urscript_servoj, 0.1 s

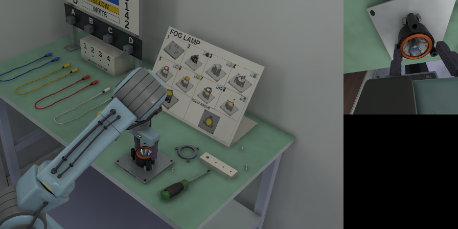R joints 29 45 54 112 -65 59 37, 525 67 859, 0 -1 -100, 0 -100 1, 63. Torso joints 460. Base. Camera -241 -696 1807, 62 51 -60, 66 -75 5
servoj([0.5030, 0.7876, 0.9416, 1.9532, -1.1367, 1.0244, 0.6398])
rq_move(31)
set_torso([0.460])
set_base([0.000, 0.000, 0.0000])

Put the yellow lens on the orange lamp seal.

servoj([0.5031, 0.7816, 0.9459, 1.9511, -1.1301, 1.0306, 0.6338])
